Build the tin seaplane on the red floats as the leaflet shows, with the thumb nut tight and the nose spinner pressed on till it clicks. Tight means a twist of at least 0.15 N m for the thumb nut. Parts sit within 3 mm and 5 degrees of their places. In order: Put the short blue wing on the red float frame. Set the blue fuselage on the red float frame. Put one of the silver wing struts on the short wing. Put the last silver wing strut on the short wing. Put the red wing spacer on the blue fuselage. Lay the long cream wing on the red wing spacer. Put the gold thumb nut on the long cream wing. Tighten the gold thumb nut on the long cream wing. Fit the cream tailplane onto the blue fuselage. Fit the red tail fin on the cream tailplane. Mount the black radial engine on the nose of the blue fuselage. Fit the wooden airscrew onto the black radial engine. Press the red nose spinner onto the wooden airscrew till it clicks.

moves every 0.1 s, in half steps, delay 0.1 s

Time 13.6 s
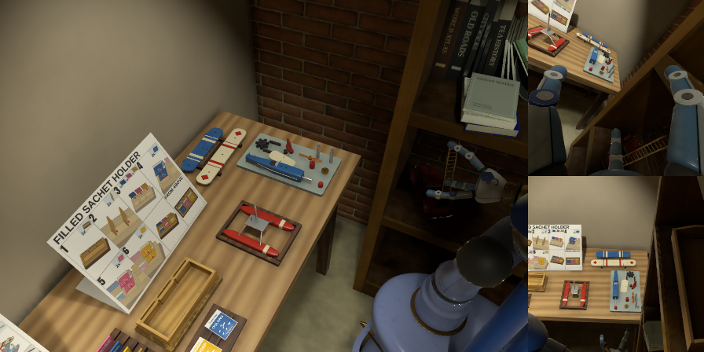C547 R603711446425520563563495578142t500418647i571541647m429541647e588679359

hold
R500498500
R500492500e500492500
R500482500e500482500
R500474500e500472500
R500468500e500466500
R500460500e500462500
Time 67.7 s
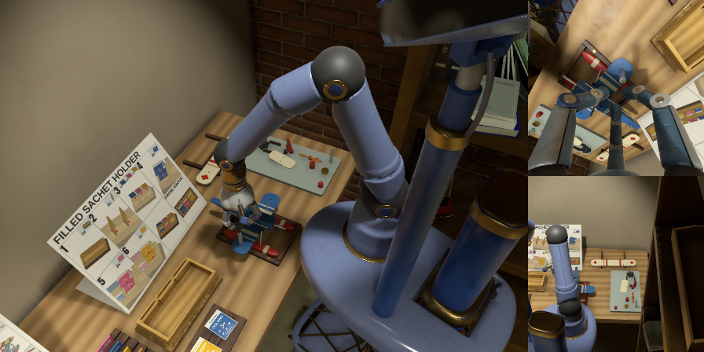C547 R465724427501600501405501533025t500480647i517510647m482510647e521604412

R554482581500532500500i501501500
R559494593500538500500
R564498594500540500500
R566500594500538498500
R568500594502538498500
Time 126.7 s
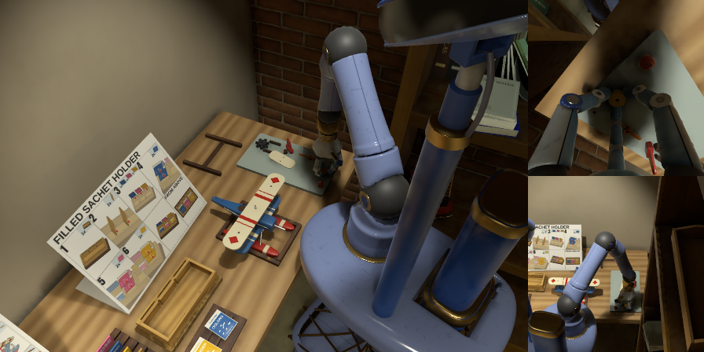C547 R530759500500600500403500523022t500482646i517510647m483510647e529624463

Rt500509496i489493494m510494494
hold
hold
R500482500
R500460500m509496496
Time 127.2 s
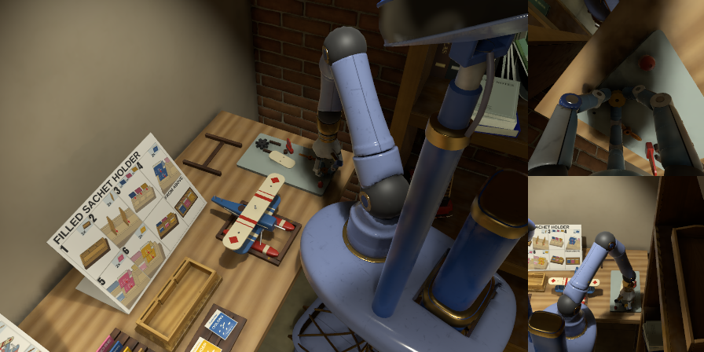C547 R530759500500600500403500523020t500484646i517509646m484509646e529624464

R497438496500498500500
R493422495500494500500
R486422490500484500500
R477428481500474500500
R466440472498462500500
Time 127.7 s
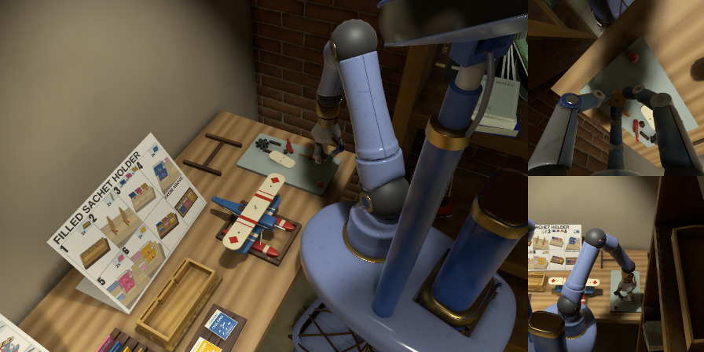C547 R527740498500600501401500514020t500484646i517509646m484509646e531614451

R457454466498450500500
R448470459498440500500
R441482454498432500500
R439488450500428500500
R438490448500428500500
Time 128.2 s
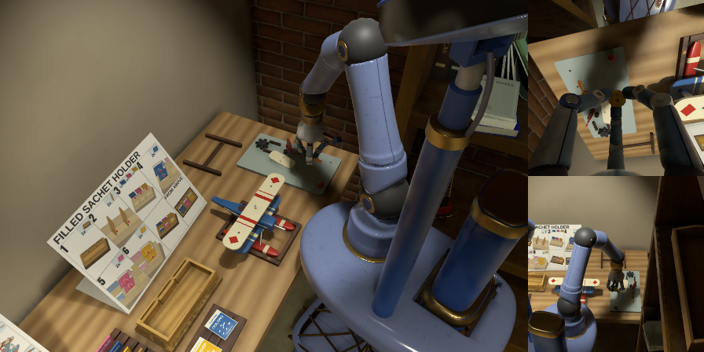C547 R512731485500600501412500453020t500484646i517509646m485509646e533606436

R438490446498428500500
R440490446498428500500
R442490445498428500500
R444490443498426500500
R445492441498426500500
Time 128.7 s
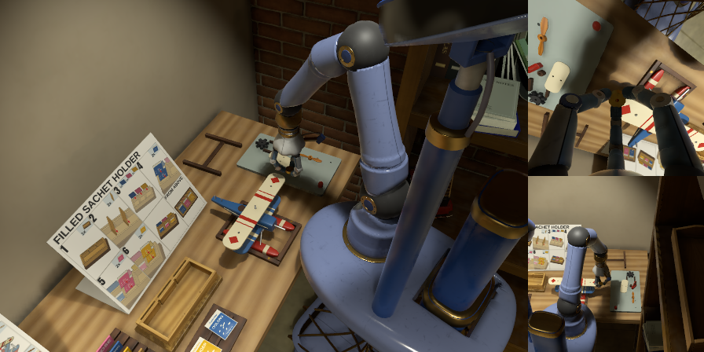C547 R497728471501600500457501410020t500484646i517509646m485509646e532604431

R447490441498428500500
R447490439498428502500
R449490438498428502500
R449490438500428500500e485498482
R449490438500428500500e484500484
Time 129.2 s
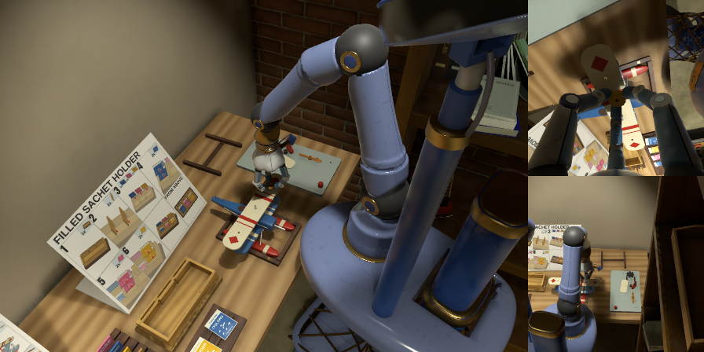C547 R482725454501600501526500404020t500484646i517509646m485509646e530603426

R454492442498432500500m508495497
R461496451498442500500
R476506469498464500500
R490516487498486500500
R497514496
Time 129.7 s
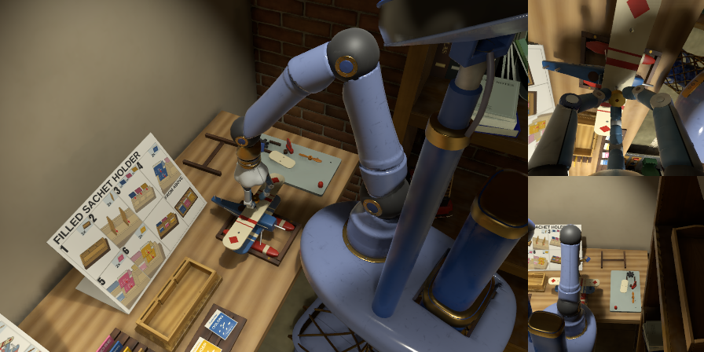C547 R472725441501600501570500428020t500484646i517509646m484509646e526604424

hold
R500500500500500502500
hold
hold
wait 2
R500504502500504498500
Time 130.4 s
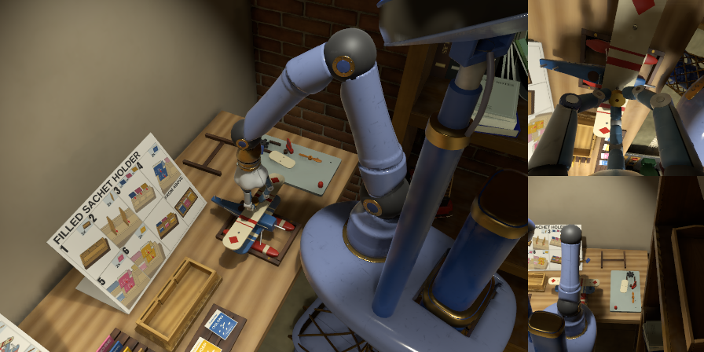C547 R472727441500600500570500429020t500484646i517509646m484509646e525605425

R502508502498506498500
R500508502
R500506502500502500500
R500506500
R500506500
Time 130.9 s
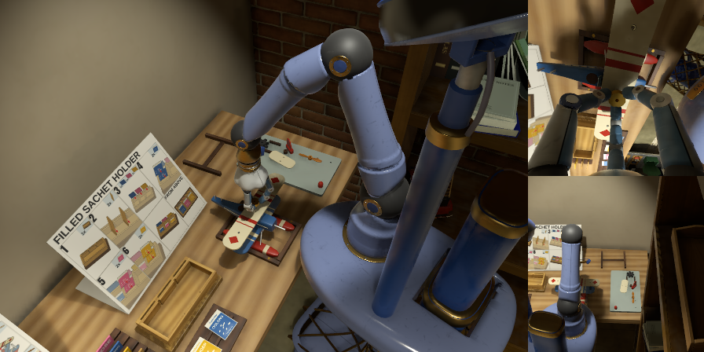C547 R472729441501600500568499427020t500484646i517509646m484509646e523606427

R502506500
R502504500
R500504500
hold
hold
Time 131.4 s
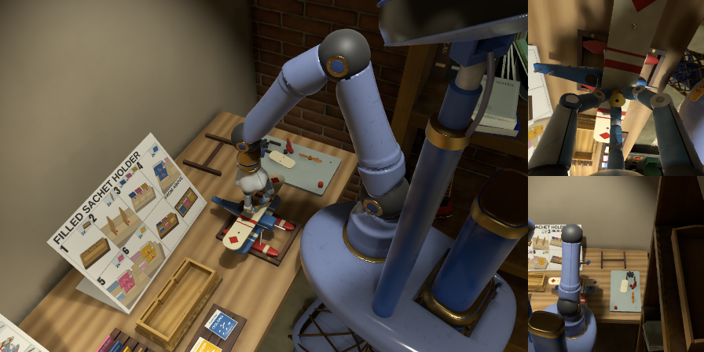C547 R472730441501600500568499427020t500484646i517509646m484509646e522606427

hold
Ri490493495m509496496
hold
hold
R500504500
R500508500
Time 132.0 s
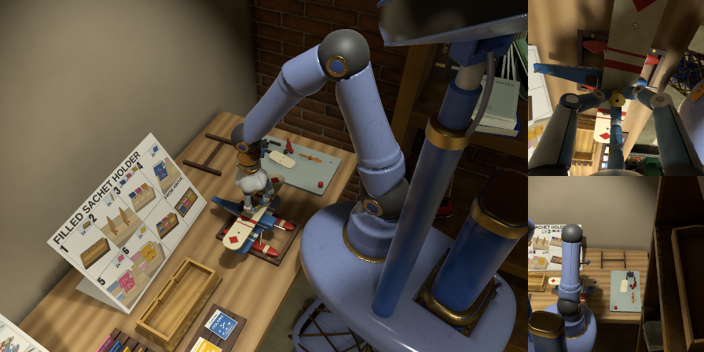C547 R472730441501600500568499427020t500484646i517509646m484509646e522606427

R500510500
R500506500
hold
R500500502
hold
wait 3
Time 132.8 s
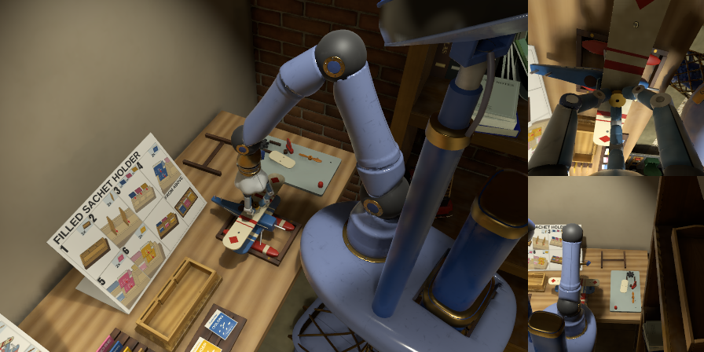C547 R472732441501600500568499427020t500484646i517509646m484510646e521607428

hold
R502500502502546500500t501506498i491494496m508496496
R504502501502594500500t501505498m507496497
R504502501502610500500i492495496m506496497
R504500499500612500500i492496496
R506500499500610500500t501505498m505496497
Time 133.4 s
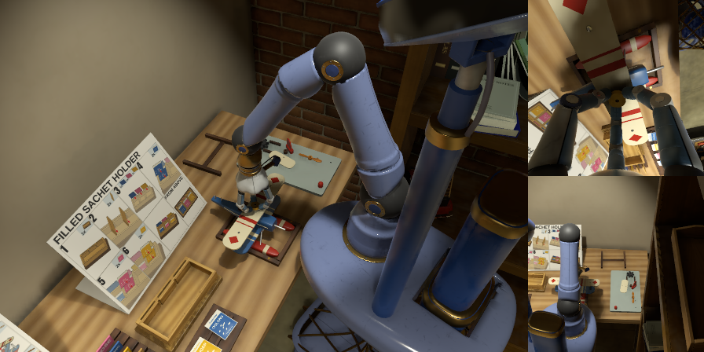C547 R472732441501600500507500400020t500484646i517509646m484510646e520606425

R506500499502610500500m505497497
R504500497502610500500i494496497
R504500497500610500500t501504498i494495497
R503500495500610500500
R503500495500610500500m506497498
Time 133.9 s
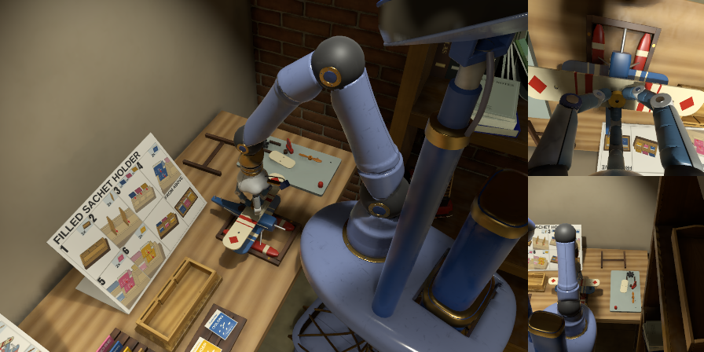C547 R472732441500600499416499446020t500484646i516509646m483510646e519606421

R501500496500608500500e491502477
R501500496500610500500
R499500496500610500500i494496497
R499500496500610500500
R499500496500610500500
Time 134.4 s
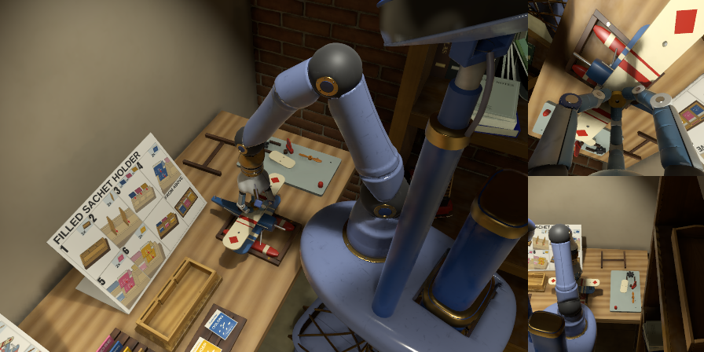C547 R472732441499600500411499547021t500484646i516509646m483510646e517606415

R497500496500610500500
R497500496502610500500
R498500498502610500500
R498500498500610500500
R496500501500610500500m505495497e484508470
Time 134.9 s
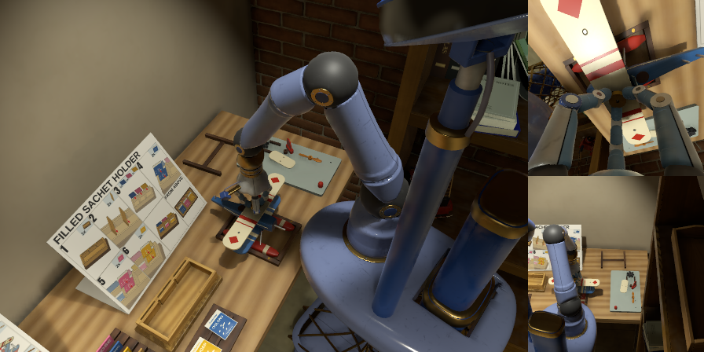C547 R472732440499600501498499600021t500484646i517509646m484511646e514607410

R496500501502610500500
R498500500502610500500
R498500502502610502500
R498498502502610500500
R500498502502610500500
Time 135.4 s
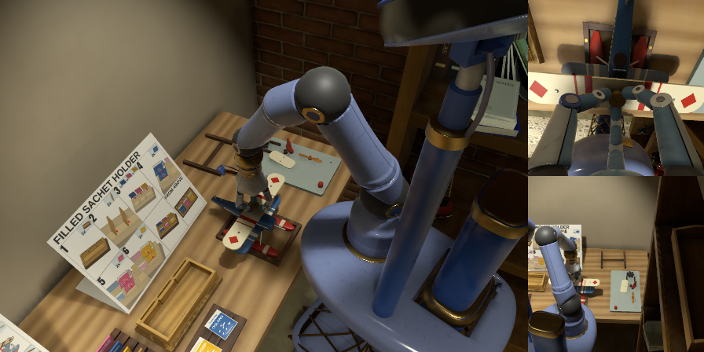C547 R471732440500600501591500541021t500484646i517509646m483510646e509610400

R501500504502608500500
R501500504502610500500
R500500502502610500500t500503499i495498498m504498498
R502498502502608500500t500501500i499499500m502499500
R504498501500594500500t500499500i501500500m500501500e471532450
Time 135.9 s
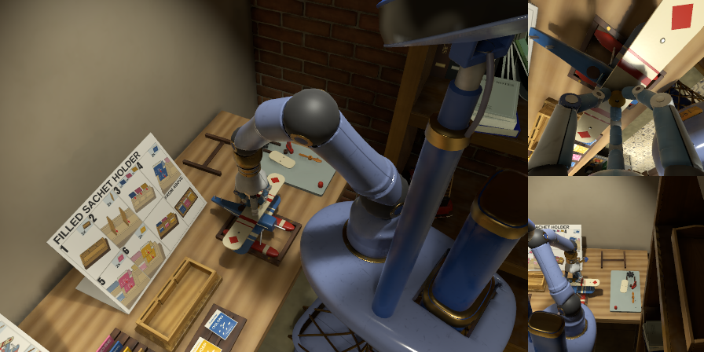C547 R471732441501600500586499449021t500483646i517509646m483509646e505613393

R502498502500514500500i501501500m499501500
R500498500500428500500t500499499i502501499m499501499
R502496500498394500500t500498500i502502500m498501500
R500496498498386500500t500496500i504502500m497502500
R499496496500384500500i502501500
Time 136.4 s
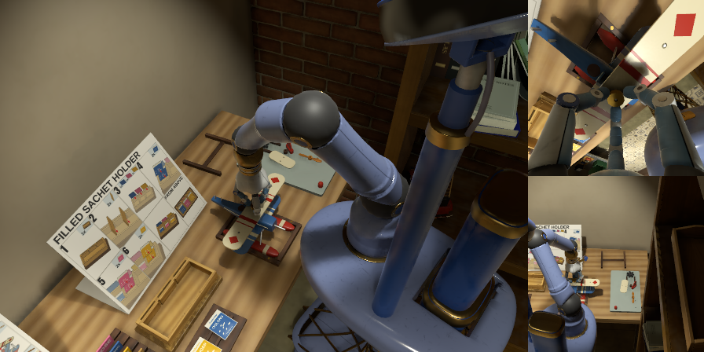C547 R472732441501600500597499478026t500480646i519510646m481511646e505614391

R502498498500386500500t500497500m499501500
R502500500498388500500t500497500i501501500m499500500
R500500500498388500500m499500500
R502498500498386500500
R502498500498386500500m500501500
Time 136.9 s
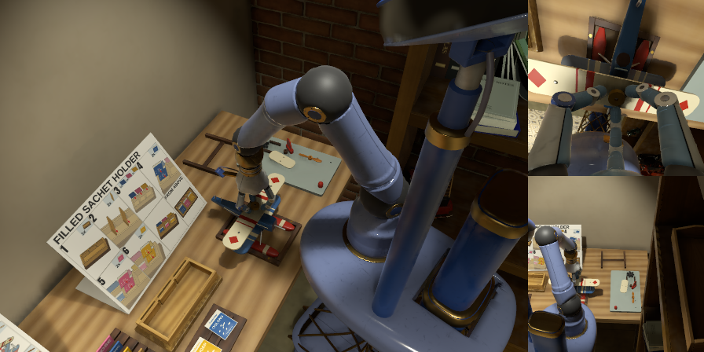C547 R472731441500600501564500577033t500475646i522512646m478512646e511608402

R500498502498388500500
R500498502498388500500
R500500500500386500500
R500500500500386500500
R500500500498388500500
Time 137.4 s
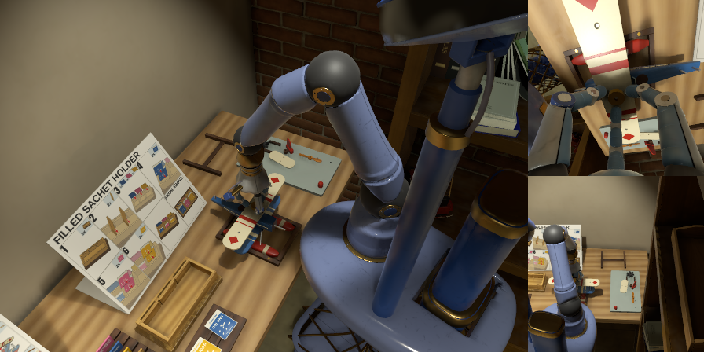C547 R472731441499600501450499587034t500475646i522512646m479513646e516606411

R500500500498388498500
R500500500498388498500
R500498500498386500500
R500498500498386500500e506498511
R500500500498388500500
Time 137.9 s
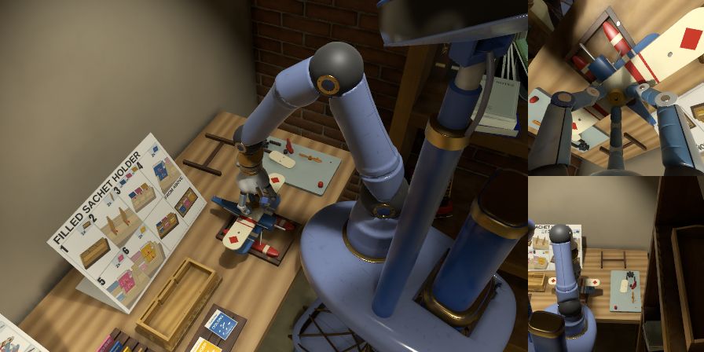C547 R472731441500600499400500506034t500475646i522512646m479513646e518606416

R500502498500388500500
R500500500500386500500
R500498500498386500500
R500500500498388500500
R500500500500386500500
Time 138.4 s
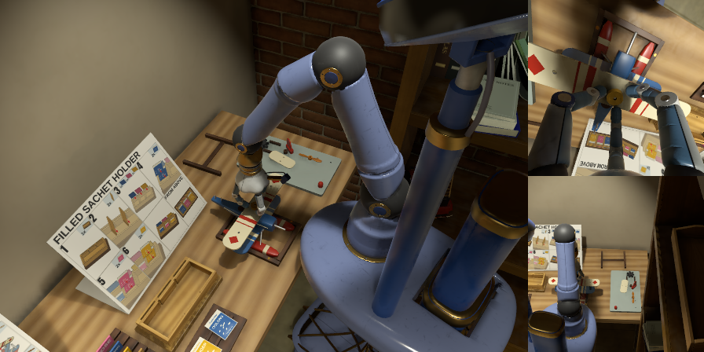C547 R472731441500600499458499409034t500475646i522512646m479513646e520606421

R500500500500386500500
R500500500500386500500
R500502500500386500500t500502500i498500500m502499500
R500504500498388500500t500504500i497498500m503498500
R500504500498394500500m503498500e502502512
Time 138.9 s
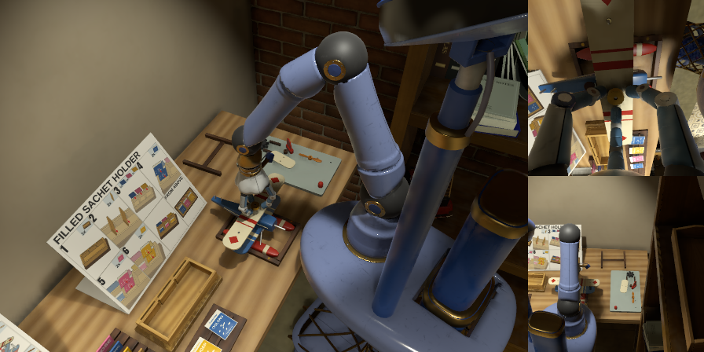C547 R472732441501600500562500421030t500477646i520512646m480512646e521606426

R500502500500434500500t500504500i497498500m504498500
Rt500504500i497498500m504498500
R502498500500498500500t500504500i497498500m504498500
Rt500499500i500501500m504497500
R500500500t500501500i499500500m500499500
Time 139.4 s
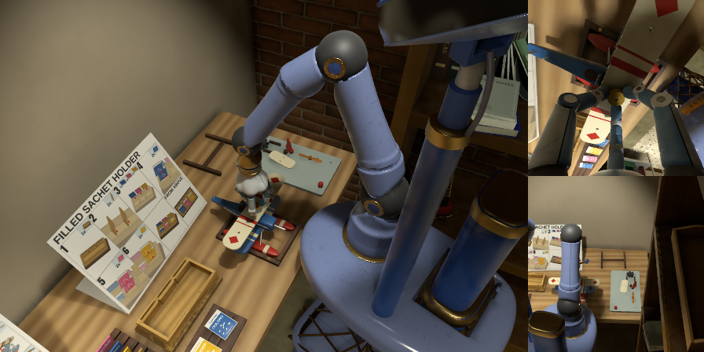C547 R472732441501600500582500443023t500481647i518510647m484510647e521606426

R500500500500508500500t500505498i495498498m504498498
R500500502500550500500i495497498
R500500502500592500500m504497498
R502500502502610500500
R502500502502614500500t500505498i495497498m505496497
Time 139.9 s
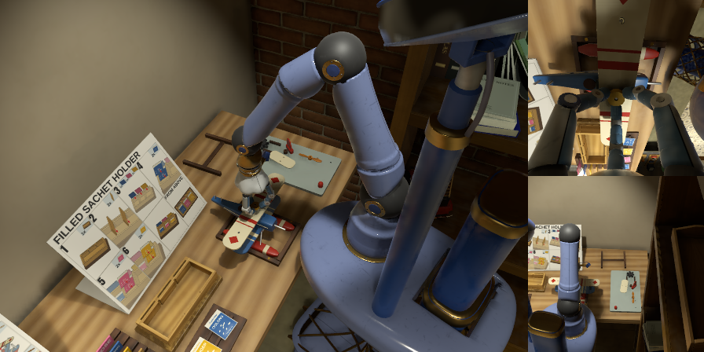C547 R472732441501600500537500407021t500481646i517510646m484509646e520606424

R502500500500614500500i495497498m506496497
R502498502500614500500t500506498m507496497
R502498502502614500500
R504500499502614500500i495496498
R504500497500614500500
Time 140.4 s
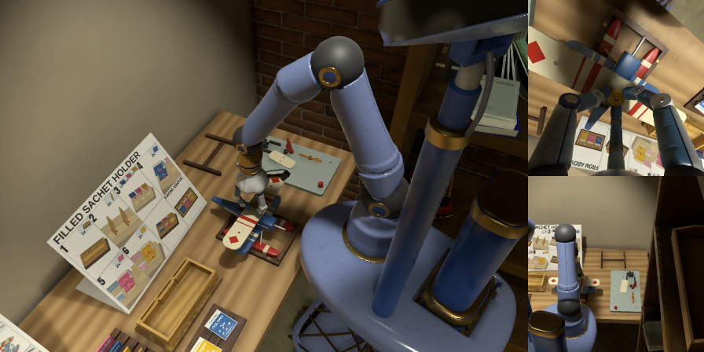C547 R472732441500600500433500425021t500482646i516510646m485509646e518606420

R502500498500614500500
R502500498500614500500
R502498498500614500500
R502498498500614500500e490502475
R502500498500612500500
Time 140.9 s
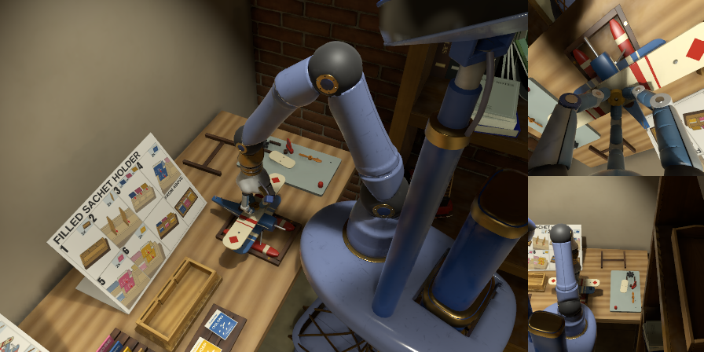C547 R472732441499600499403499526021t500482647i516509646m485510647e517606415

R501500496502612500500
R502500498502614500500
R500500498500614500500
R499500496500612500500
R500498498502614500500i494496497m506494497
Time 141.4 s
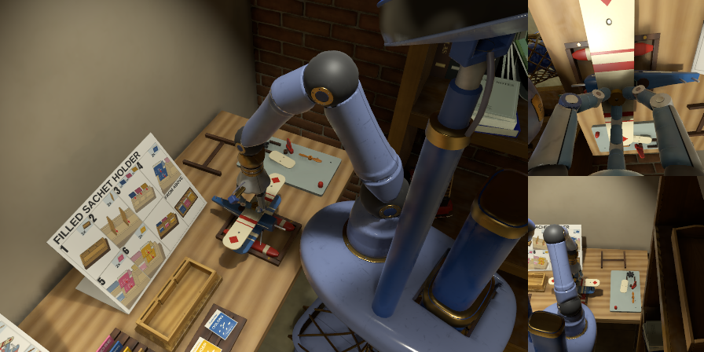C547 R472732441499600500479500598020t500483646i517510647m485510646e514607409

R500498498502614500500
R498500498500614500500
R498500498500614500500e483510466
R498498500502612500500
R498500500502612500500
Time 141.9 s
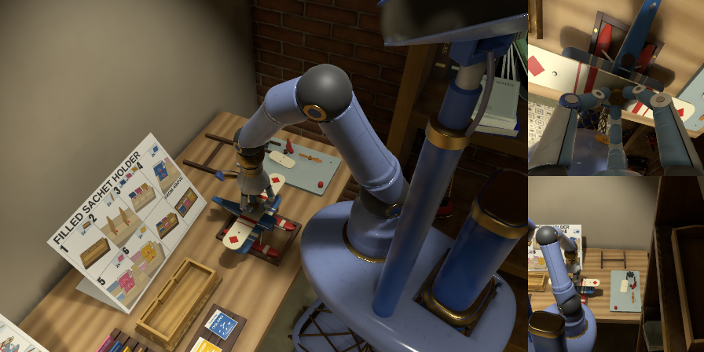C547 R472732440500600500570500571020t500483646i517510646m485508646e511608403

R500500500502614500500
R500498502502614500500i493496497m506497497
R500500502502614500500
R500500502502614500500t500504498i495498498m505498498
R500500502502614500500t500501499i498499499m502499499
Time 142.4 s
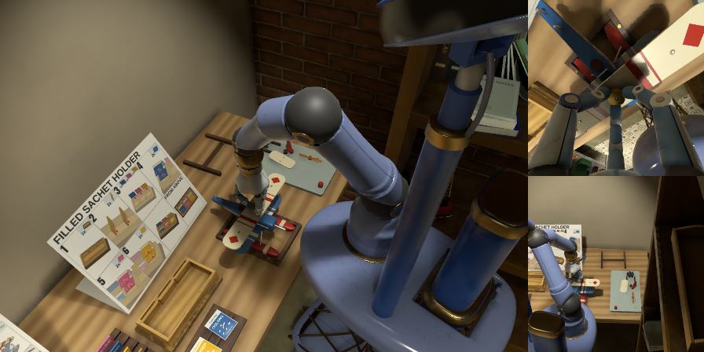C547 R472732440500600500595500470020t500482647i517509646m485508646e506613393

R502500502502596500500t500499500i501500500m499500500e470536448
R502498502500516500500t500499500i501501500m499500500e484520470
R502496500500430500500t500499500i502501500m499501500
R502496500500392498500t500498500i502502500m498501500
R502496500498386498500t500494500i505503500m495504500e531468550
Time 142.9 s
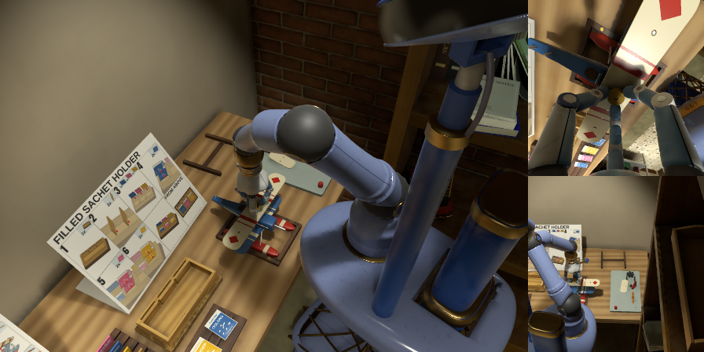C547 R472731441500600501590500457025t500480647i519510647m483509647e502617386

R500498500498386500500i503502500
R500498502498384502500
R500498500500384500500t500499500
R500500500500388500500
R500500500498388500500
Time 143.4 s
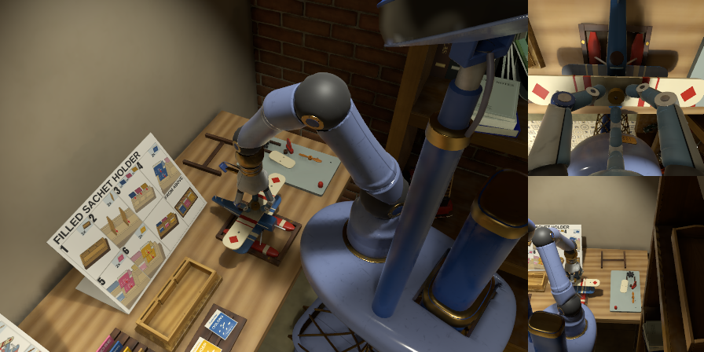C547 R472731441500600501572499570035t500474647i522512647m478512647e511609400

R500498500498388500500
R500498500498386500500
R500500500498386500500
R500500500498388500500
R500498500498388500500e506496517
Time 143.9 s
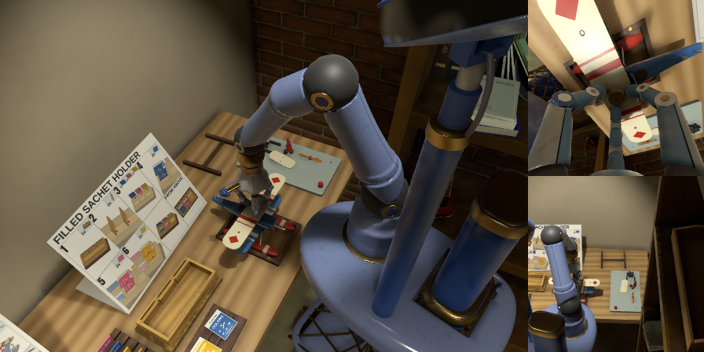C547 R472731441499600500481500598035t500474647i522512647m478512647e514607407

R500498500500386500500
R500500500500386498500
R500500502498388498500
R500500500498388500500
R500500500498388500500
